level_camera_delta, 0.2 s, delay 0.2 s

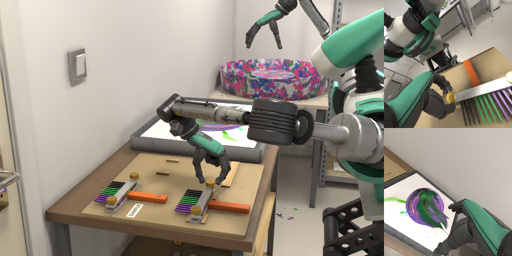R 270 244 1681, 0 100 0, -96 0 26, 96, tips 15 -12 123, 21 106 124, 4 106 125, -13 107 122, -28 104 102. L 48 520 1102, -1 100 -1, -100 0 3, 28, tips 14 -26 124, 24 -68 125, 6 -69 125, -10 -42 57, -22 -42 51. Base. Camera 577, 0 32 95, 100 0 0

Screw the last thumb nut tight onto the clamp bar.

R500500500 L502496500501391501504t501502500i500498500m500498500r500501506l501502506 B500500500
